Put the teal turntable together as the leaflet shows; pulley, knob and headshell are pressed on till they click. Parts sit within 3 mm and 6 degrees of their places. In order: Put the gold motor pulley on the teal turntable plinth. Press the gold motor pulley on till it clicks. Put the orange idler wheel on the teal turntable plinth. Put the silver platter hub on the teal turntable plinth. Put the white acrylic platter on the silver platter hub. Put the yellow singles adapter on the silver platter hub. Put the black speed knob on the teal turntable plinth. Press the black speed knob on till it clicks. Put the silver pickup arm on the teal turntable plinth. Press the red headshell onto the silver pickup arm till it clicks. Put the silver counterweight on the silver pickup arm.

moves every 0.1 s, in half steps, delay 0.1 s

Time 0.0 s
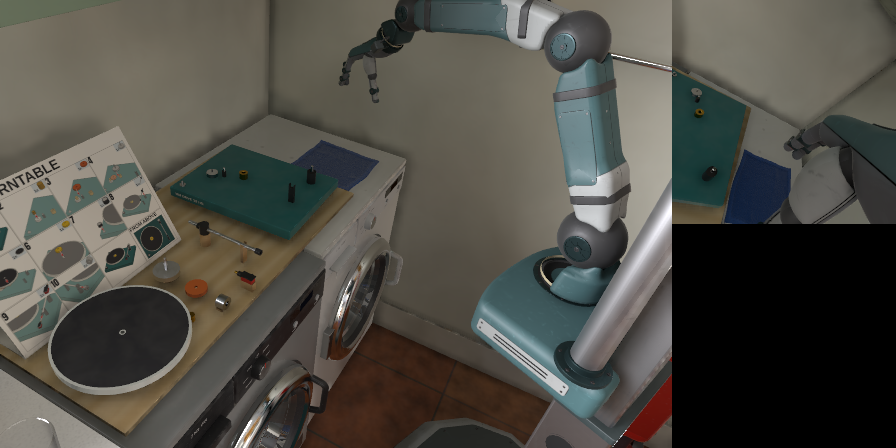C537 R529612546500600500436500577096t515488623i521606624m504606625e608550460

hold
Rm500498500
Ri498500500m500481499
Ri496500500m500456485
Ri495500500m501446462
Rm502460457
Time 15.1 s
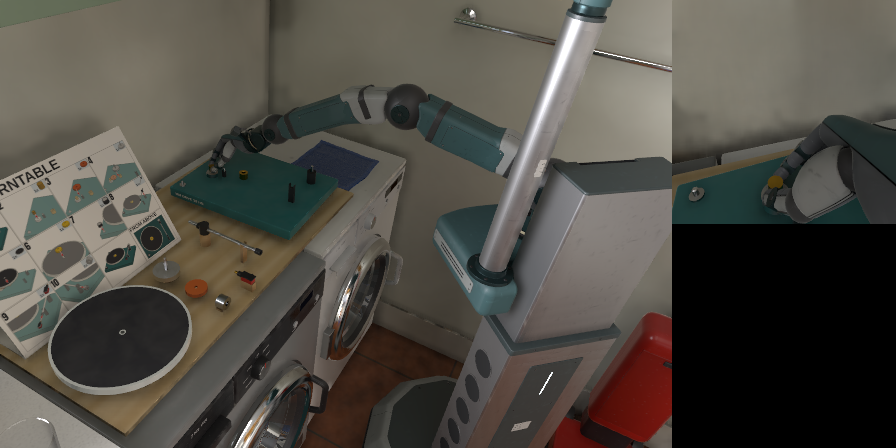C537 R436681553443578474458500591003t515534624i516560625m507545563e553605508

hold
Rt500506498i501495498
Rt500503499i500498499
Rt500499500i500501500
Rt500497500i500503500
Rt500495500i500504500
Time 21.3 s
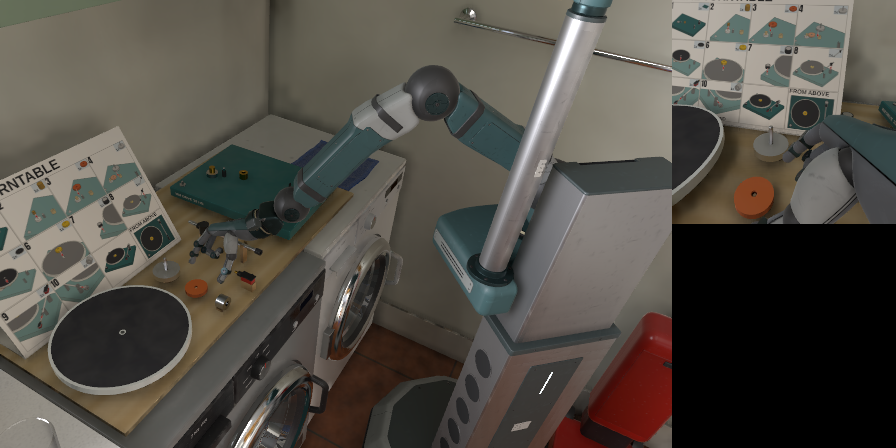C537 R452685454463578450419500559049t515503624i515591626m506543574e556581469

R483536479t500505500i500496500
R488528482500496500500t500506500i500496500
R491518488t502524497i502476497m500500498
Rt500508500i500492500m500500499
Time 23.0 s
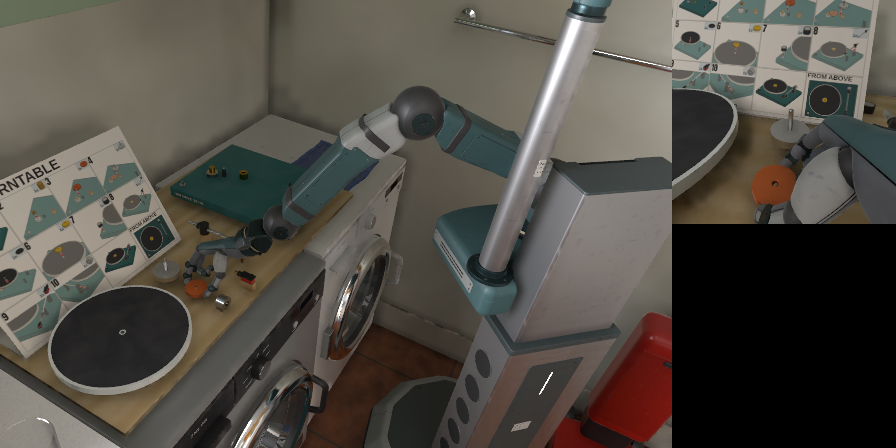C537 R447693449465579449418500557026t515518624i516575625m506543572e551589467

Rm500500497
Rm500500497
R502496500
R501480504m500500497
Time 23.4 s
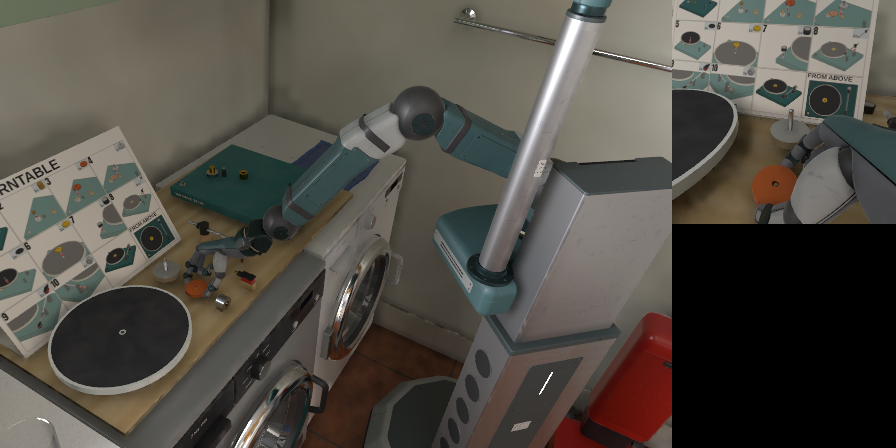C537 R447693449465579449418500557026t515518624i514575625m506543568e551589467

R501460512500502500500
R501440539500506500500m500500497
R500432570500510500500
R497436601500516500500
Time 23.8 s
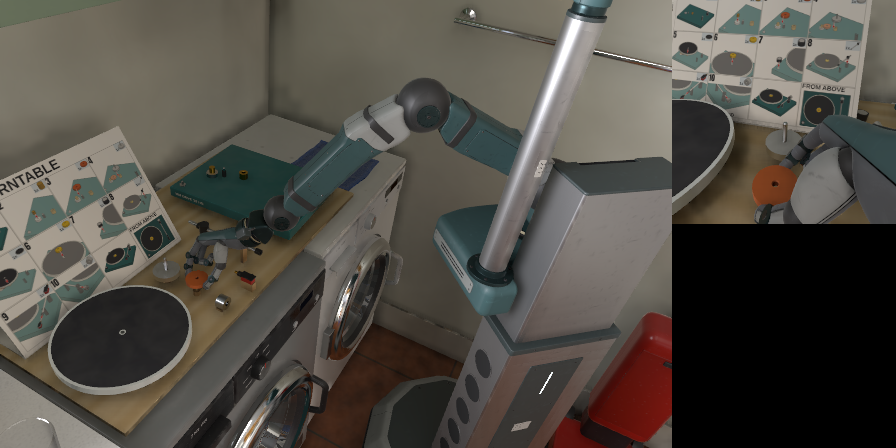C537 R447686452464579450419500558026t515518624i514574625m506543565e554585468

R497448620500518500500m500501499
R495460630500520500500
R496468634500520500500
R497474638500522500500
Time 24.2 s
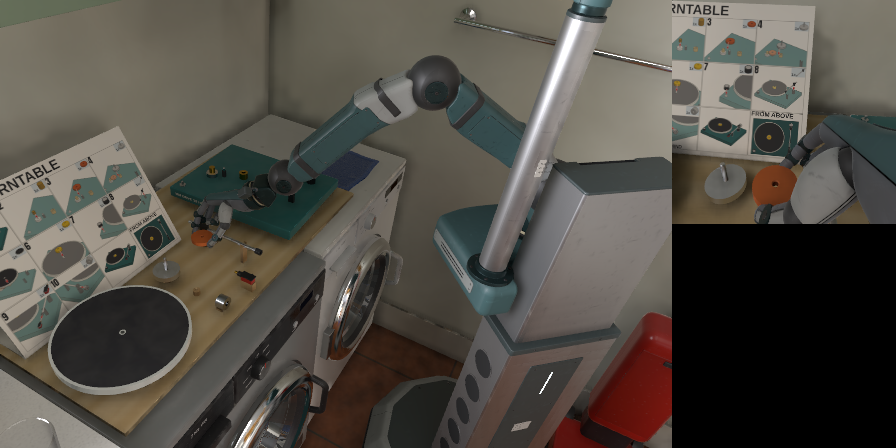C537 R446675475458579455427500568027t515518624i514574625m506544563e558578477

R497476638500522500500
R497482638500520500500
R495486639500520500500
R495492641500520500500
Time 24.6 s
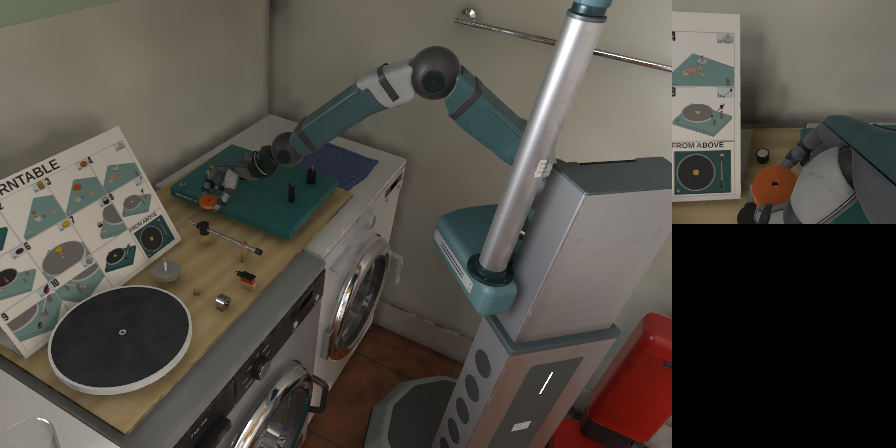C537 R445670503452579461438500578027t515518624i514574625m506544563e559577488

R498496642500520500500
R499500640500520500500
R499506638500518500500
R498516624502516502500
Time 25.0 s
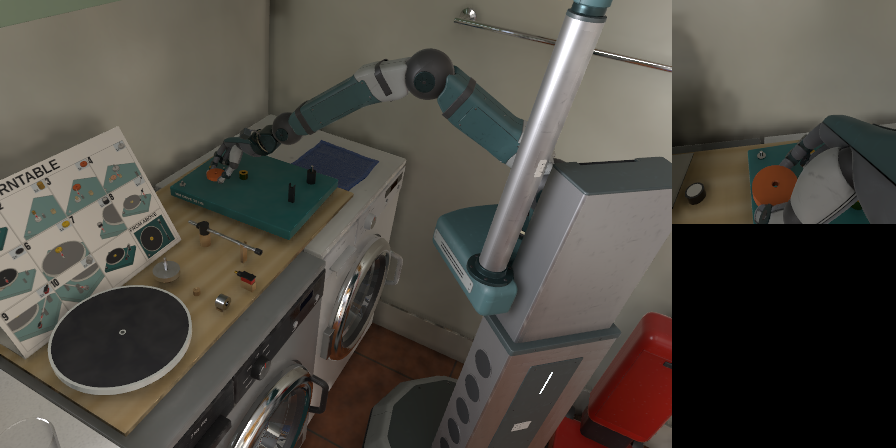C537 R444669531447579468449501586027t515518624i514574625m506544563e559583498

R497524603502512502500
R499528568500508500500
R502528536500506500500
R504518516
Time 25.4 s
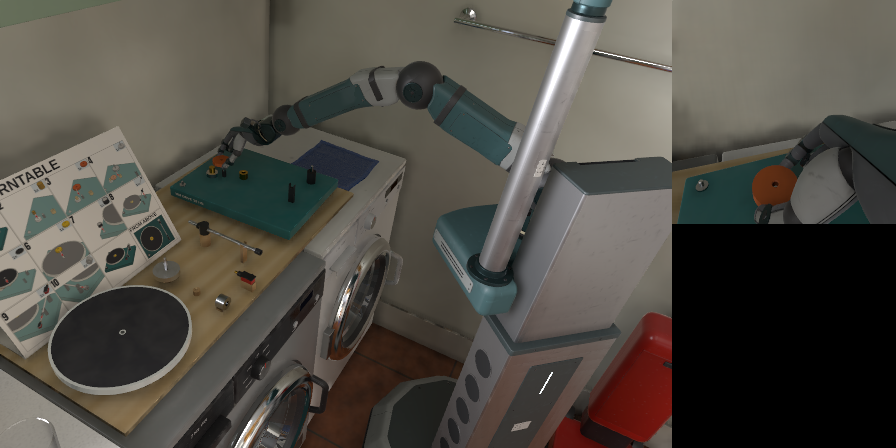C537 R443673552445579474457500590027t515518624i514574625m506544563e557592507

hold
Rt500516497i503484497m500501499
hold
R500502500
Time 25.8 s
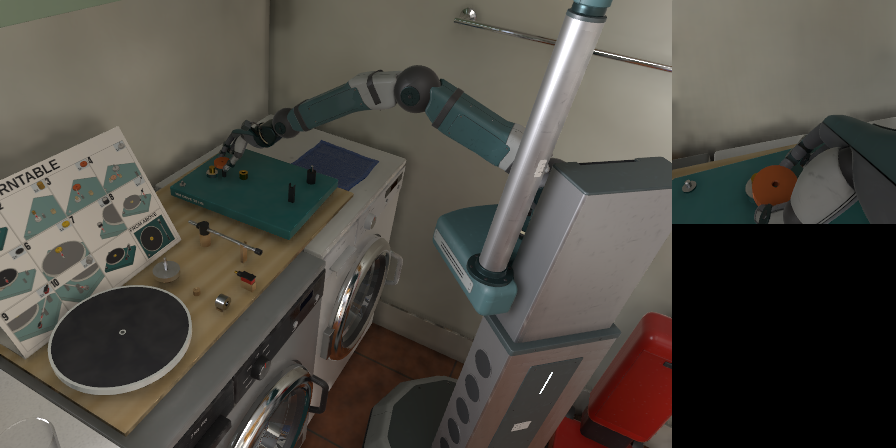C537 R443676554444579474458500591027t515518624i515574625m506545563e557594508

R504510499
R506520499
R504524499
R500522500
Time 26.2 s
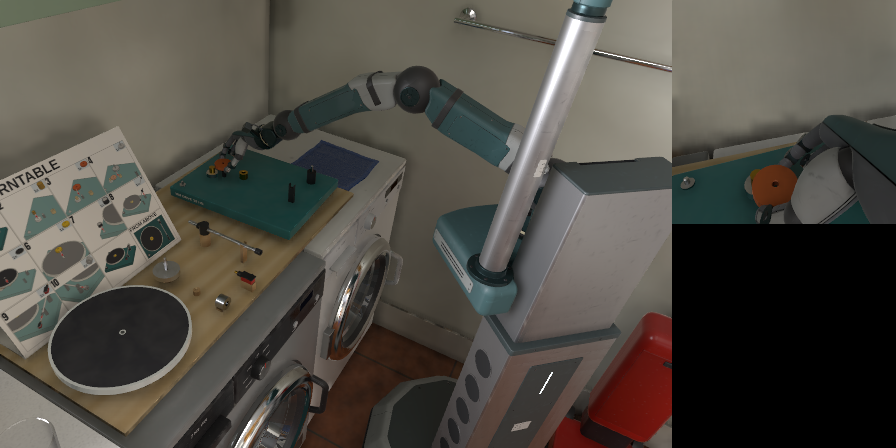C537 R444678554444579474458500591027t514518624i516575625m506545562e557595508

R500514500
hold
hold
Rt503516498i501484497
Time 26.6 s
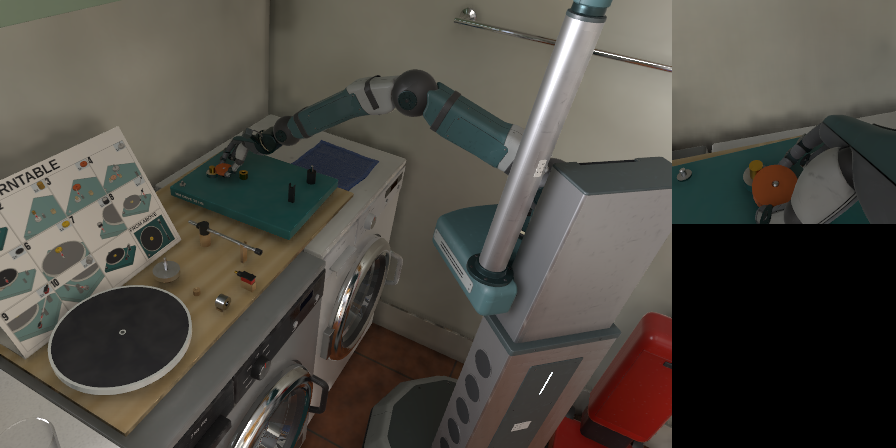C537 R444681554444579474458500591027t514518624i516575625m506545562e556597509

Rt502512498i501488498
Rt500504500i500496500
Rt499499500i500501500
Rt499497500i500503500
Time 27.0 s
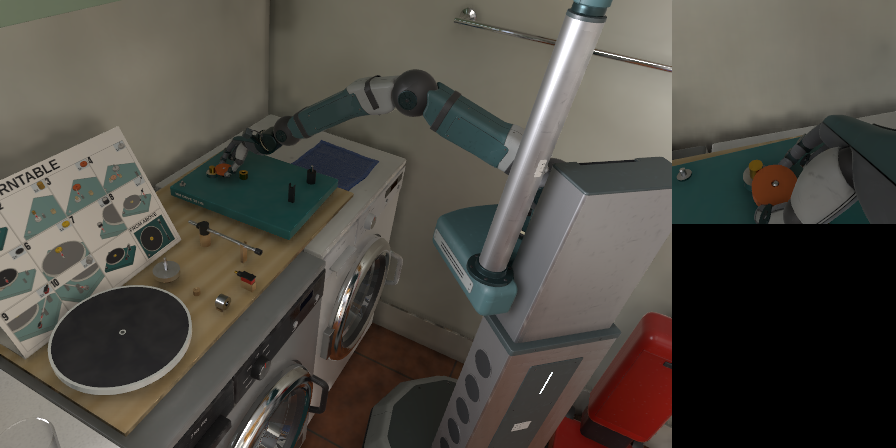C537 R444681554444579474458500591028t515518624i516575625m506545562e556597509

Rt499495500i500505500
Rt500483500i500517500m500499505
Rt501482500i500518500m500498507
Rm500498507
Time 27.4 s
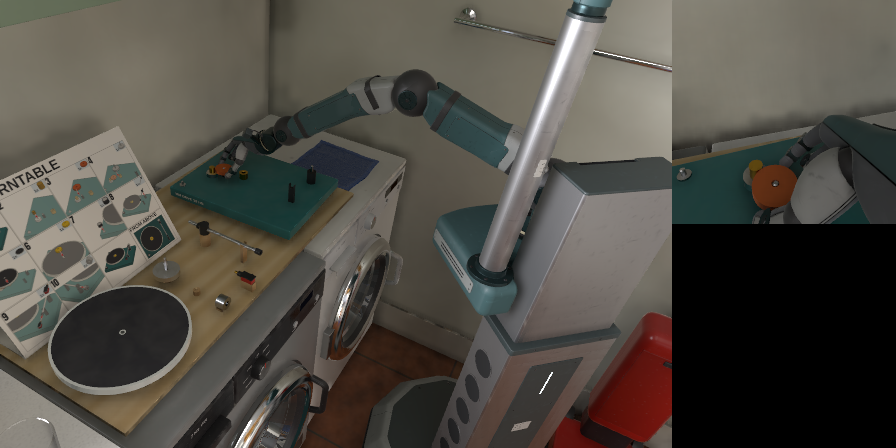C537 R444681554444579474458500591039t514510625i516583626m506545564e556597509

Rm500500506
Ri499501500m500500505
hold
hold
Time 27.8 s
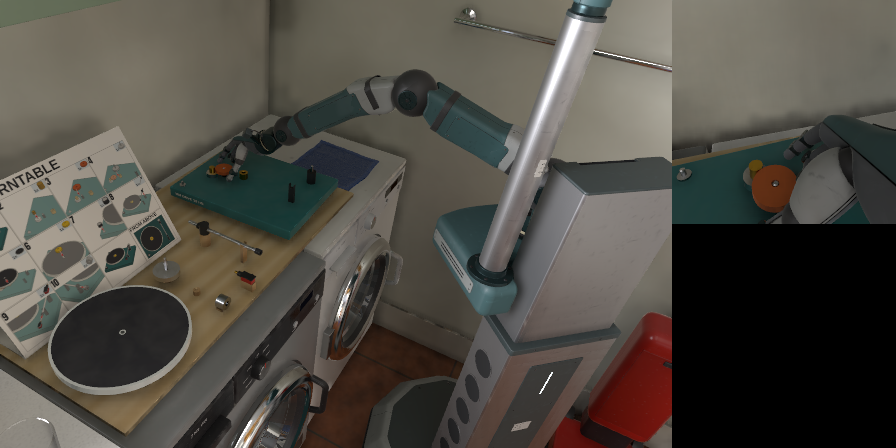C537 R444681554444579474458500591058t515497624i516596625m506543572e556597509

R500496500
R500484500
R499470494
R498460474500496500500
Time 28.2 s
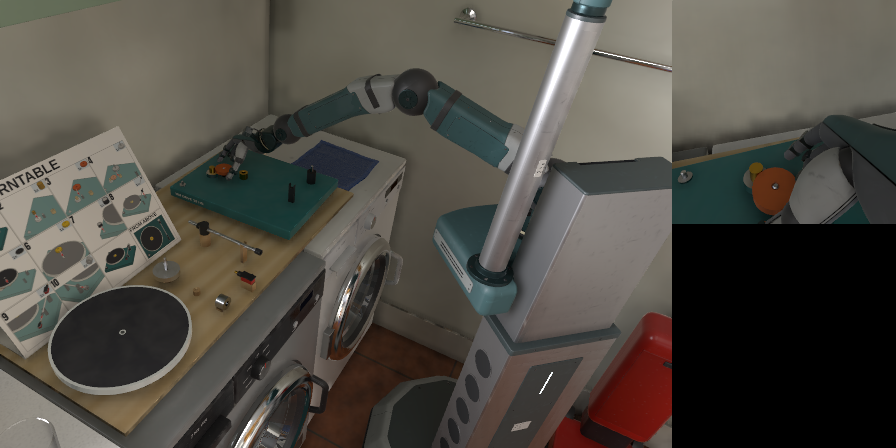C537 R444679554444579474458500591058t515497624i515596626m506543574e556596508

R496456448500492500500
R492462412500488500500
R488474384500484500500
R487484370500482500500
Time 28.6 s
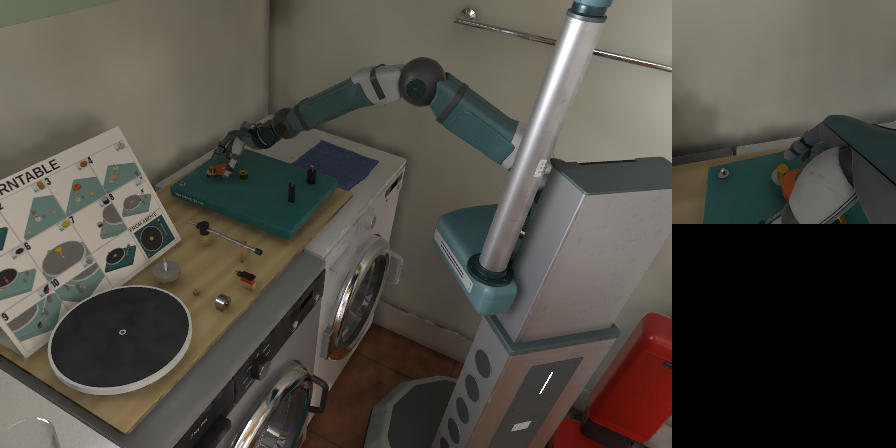C537 R443671540446579471453500588058t515497624i515596626m506543574e558589504

R488492365500482500500
R487498363498480500500
R485504362498480500500
R485508362498480500500
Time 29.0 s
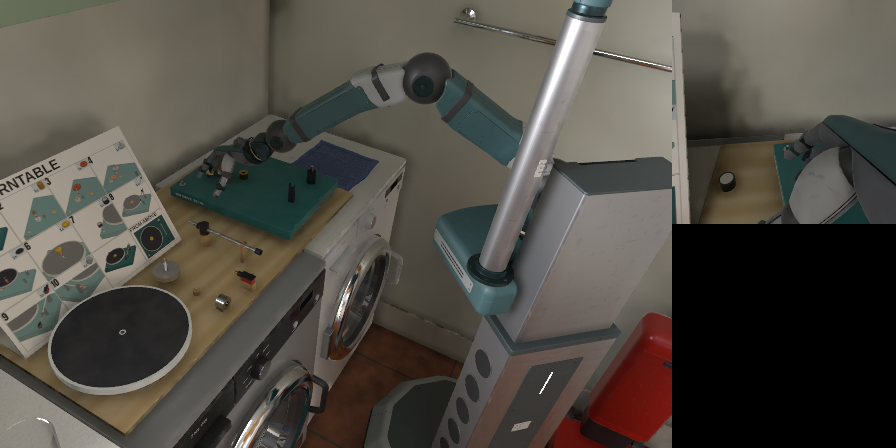C537 R440670513450578464441500581058t515497624i515596626m506543574e557583493

R485512364498480502500
R485516364498480500500
R484524366500480500500
R481530373500482500500
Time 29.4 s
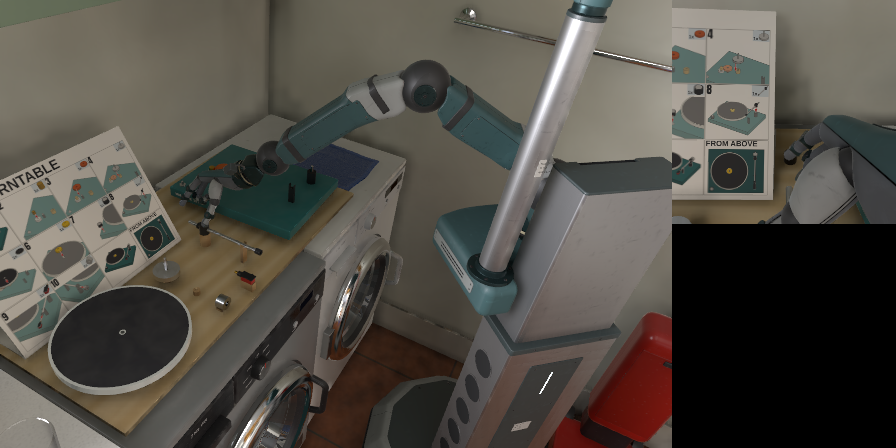C537 R437673486455578457431500572058t515497624i515596626m506543574e555583483

R482538387498484500500
R488538419498488500500
R491534451
R495520477500496502500
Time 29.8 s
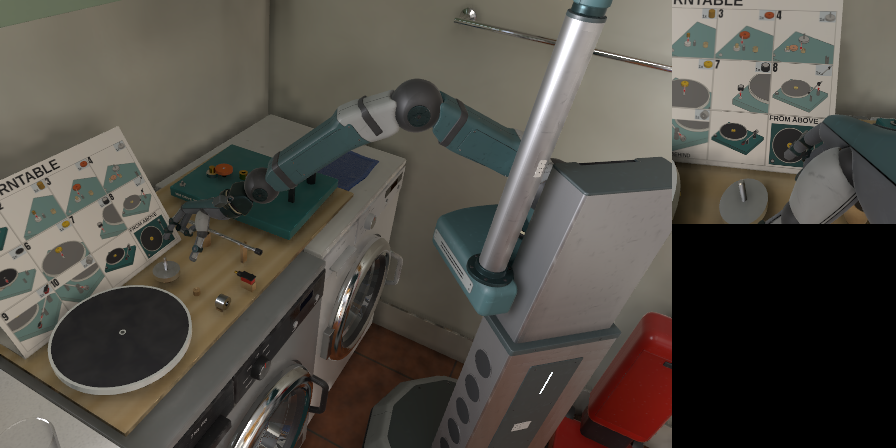C537 R434680466459578452424500565058t515497624i515596626m506543574e551589474

hold
R502500498500500500500
hold
R500500500
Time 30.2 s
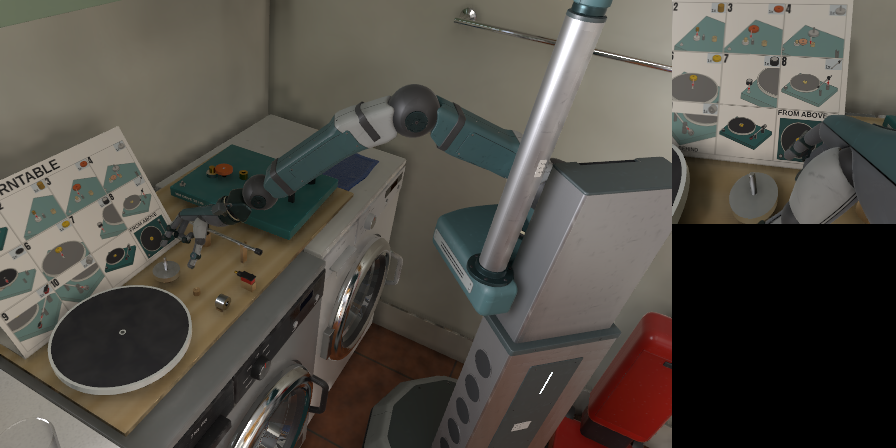C537 R434682464460578452423500564058t515497624i515596626m506543574e550591473

R498502500t500505500i500496500
R492514494
R484526485500498500500t500505500i500496500
R481536480500496500500t500505500i500496500
R481534480t500505500
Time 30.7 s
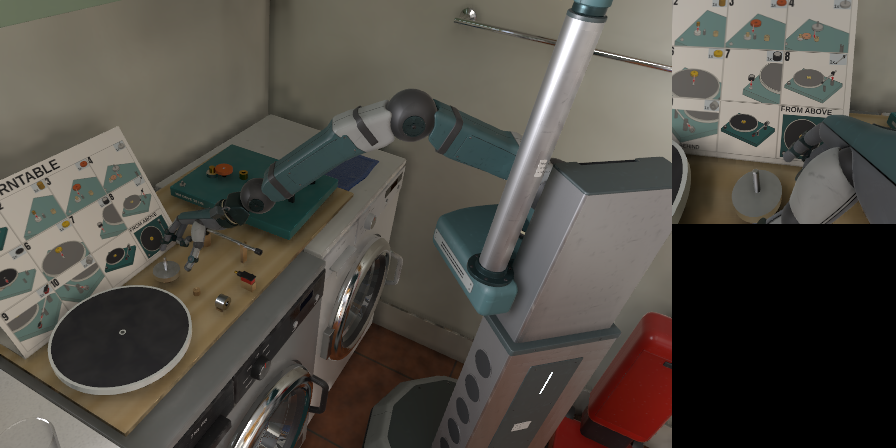C537 R432685463460578451423500564051t515502624i515592626m506543574e549595473

R486526483t500501500i500501500
R489518488500498502500t500515500i501486500m500500499
Rt500501500i500498500m500500501
R500502498500500500500t501516499i501485499m500500499
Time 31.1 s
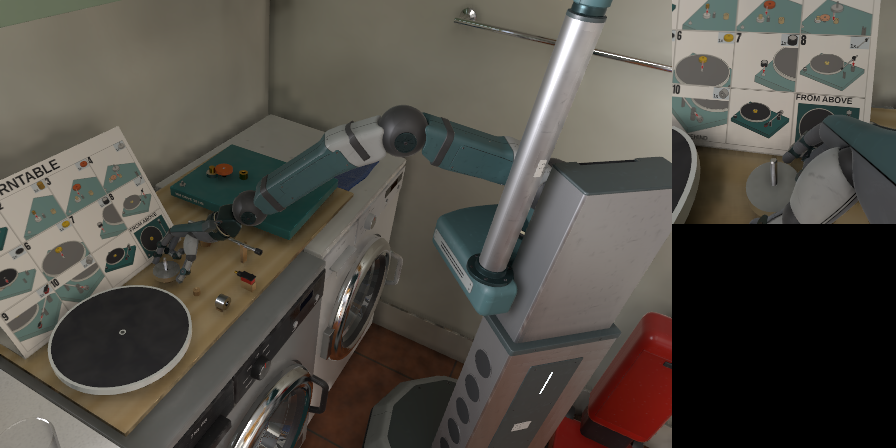C537 R429691459461578451422500562043t515508625i515587626m506543574e546602471

Rt500494500i500505500m500500501
hold
Rt500499500i500498500
Rt500512499i500487499m500500498
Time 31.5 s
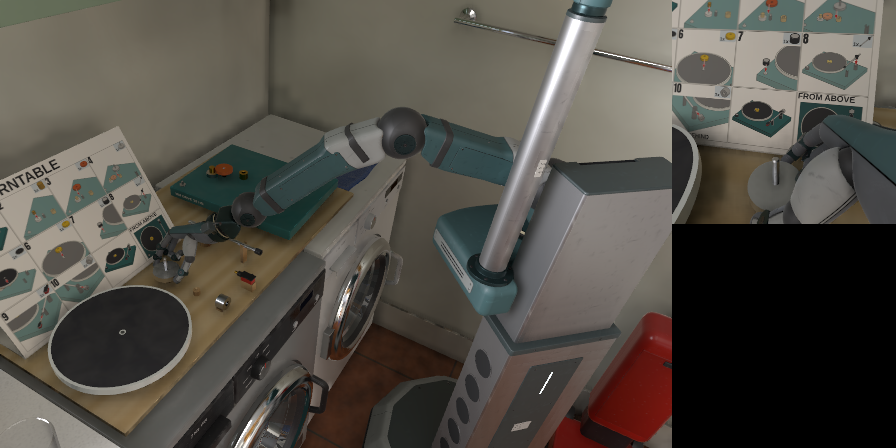C537 R429691459461578451422500562041t515509625i515585626m506543574e546602471

Rt500502500i500500499m500501500
Rt499500500i500499500
Rt500507499i501491499m500500499
Rt501516498i501483498m500500497
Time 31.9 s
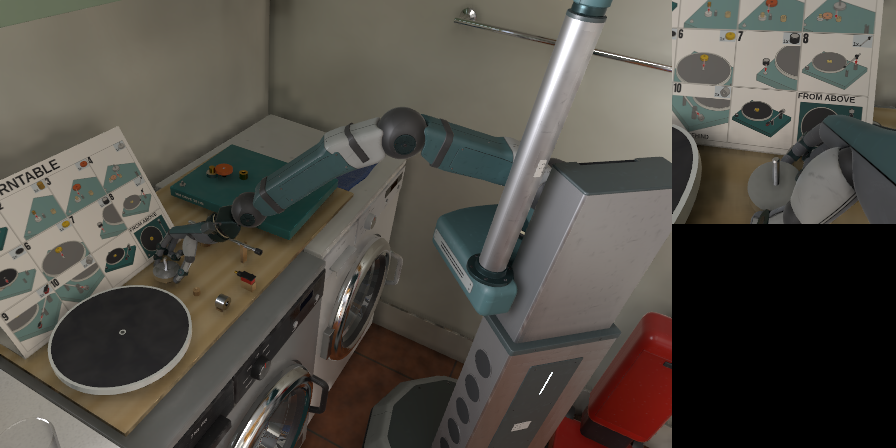C537 R429691459461578451422500562037t515512625i515583625m506544574e546602471

Rt502520497i502479497
Rm500500497
Rt501521497i502479497m500500497
Rm500500497
R500498500m500500497
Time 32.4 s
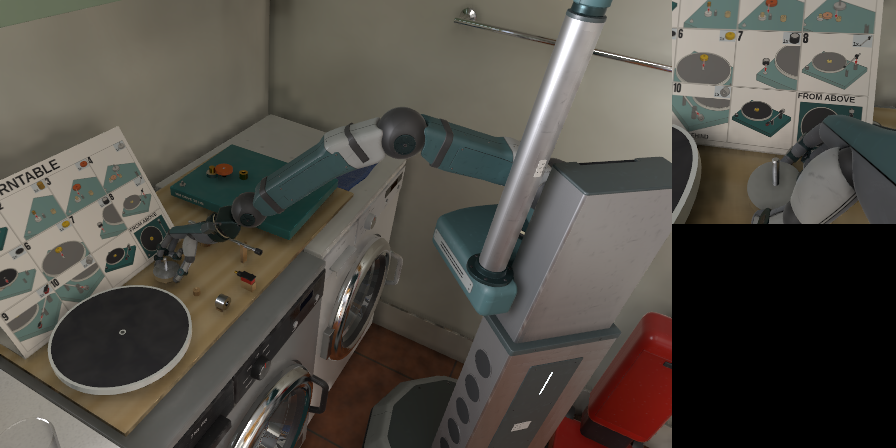C537 R429691459461578451422500562034t515513624i515579625m506544570e546602471

R500484500
R501466504m500500497
R506446517500502500500
R512434536500506500500m500500497
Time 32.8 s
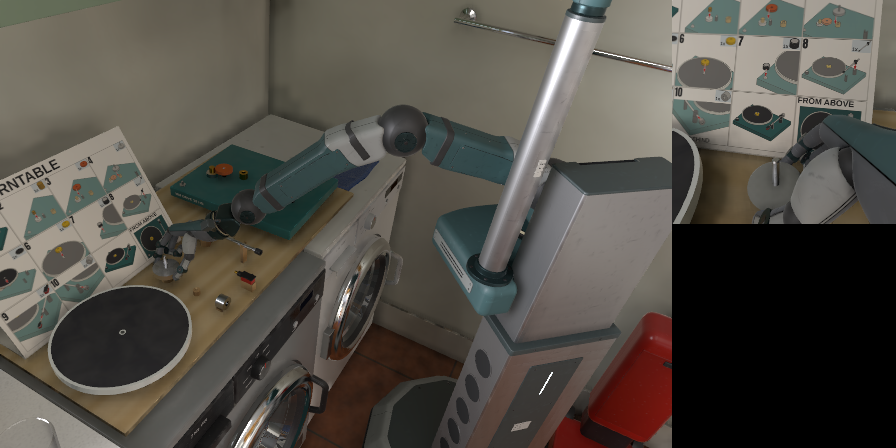C537 R429688459461578451422500562034t514513624i515579626m506544566e547600471

R522434569500510500500
R531440600500514500500
R538450621500518500500t503521496m500501499
R539460626500520500500
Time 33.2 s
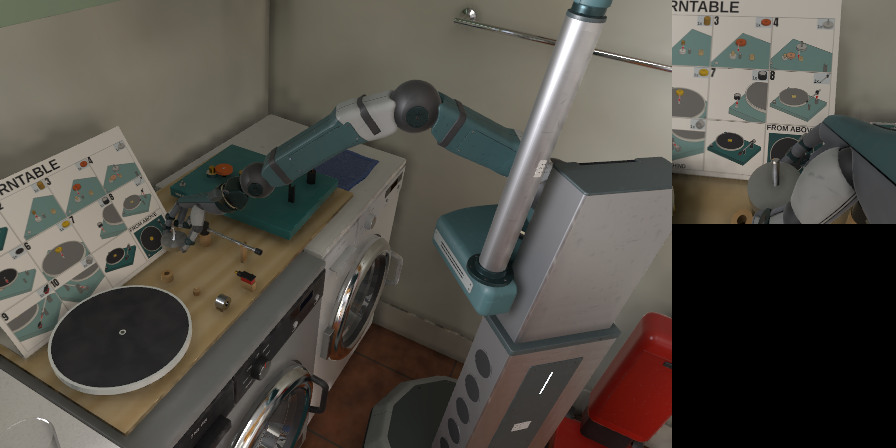C537 R433676472458578453426500567034t514513624i515579626m506544564e552588476

R540470628500520500500
R540476630500520500500
R541482634500520500500
R541486636500522500500
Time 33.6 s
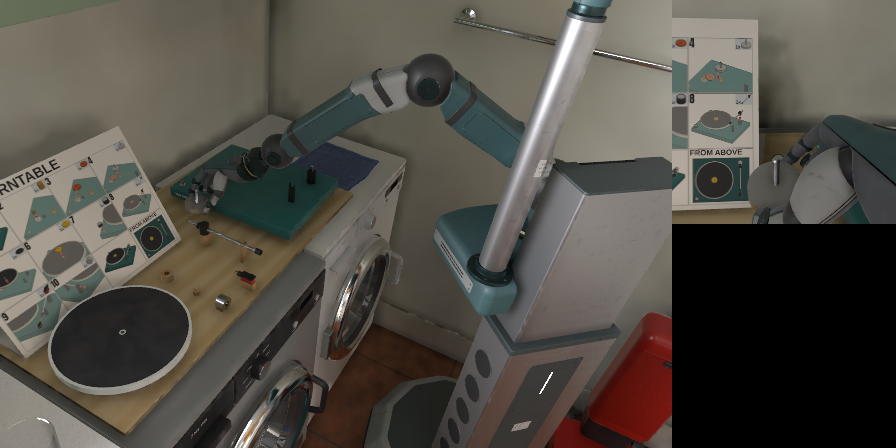C537 R441669498451577460436500577034t516514624i515580626m506545563e558580486

R541490634500522498500
R543494634500520498500
R543500634502520500500
R541506634502520500500
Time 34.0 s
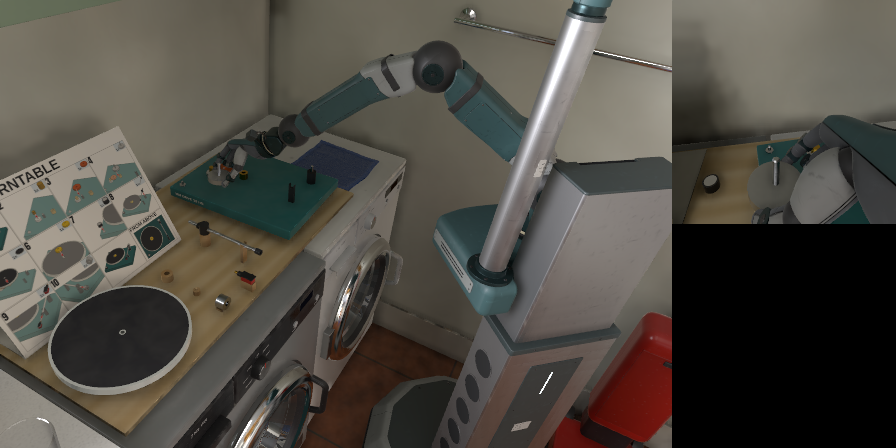C537 R449667525446578467448500586034t516514624i515580626m506545563e562577496

R538516621500518500500
R531526600500516500500
R521530565500510500500
R512528536500506500500
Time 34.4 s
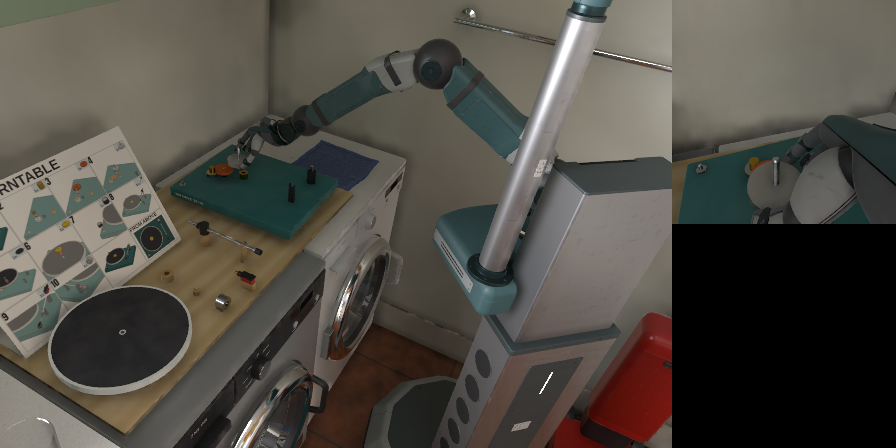C537 R456670549442578475460500592034t516514624i515580626m506545563e564580505

R506520515t501520497i502479496
hold
R502500502
hold
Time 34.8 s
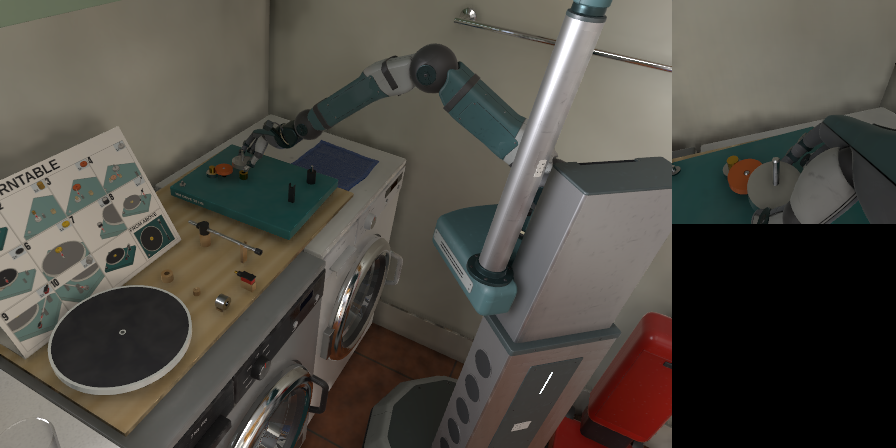C537 R457674554442578476462500593034t516514624i515579626m506545563e563582508

R502500500
R502510500
R502522500
R502528500
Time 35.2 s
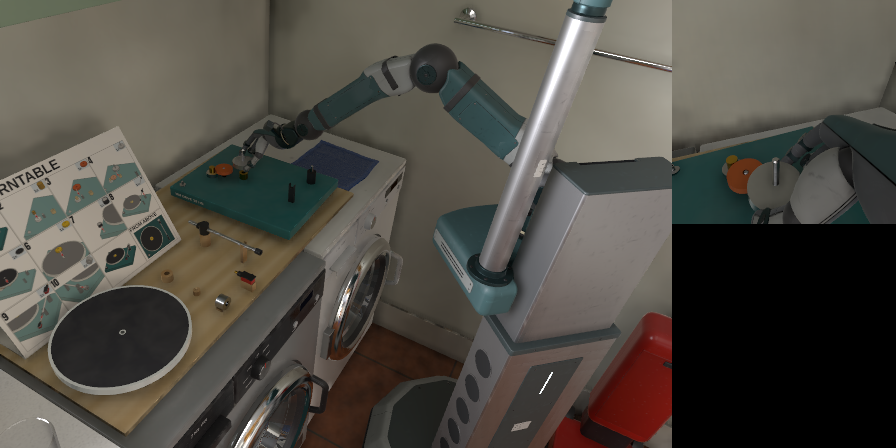C537 R457675554442578476462500593034t515513624i515579625m506545563e563583508

R502528500
R502518500
hold
hold
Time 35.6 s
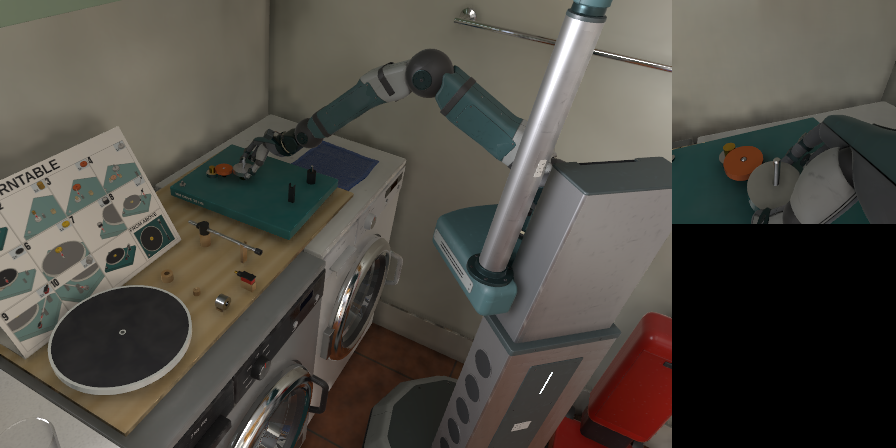C537 R458680554442578476462500593034t515513624i515579625m506545563e562586509

hold
hold
Rt500517498i501484498
Rt500506500i500494500
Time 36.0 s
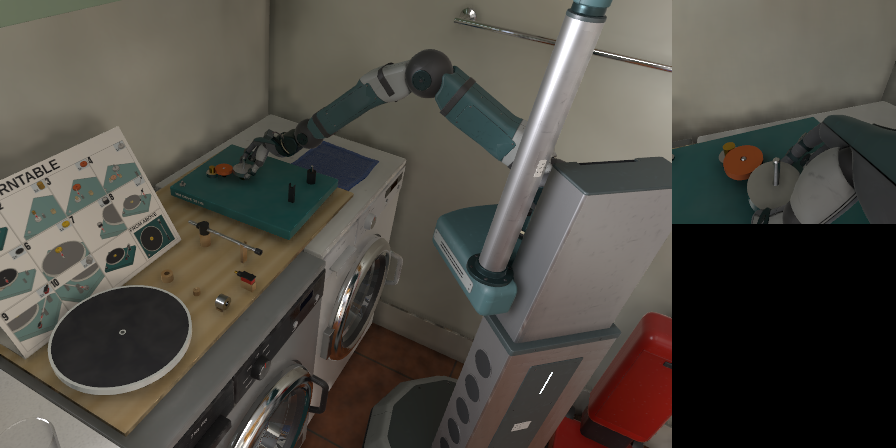C537 R458680554442578476462500593034t515513624i515579625m506545563e562586509

Rt500499500i500501500
Rt500497500i500503500
Rt500495500i500504500
Rt500490500i500510500m500499505
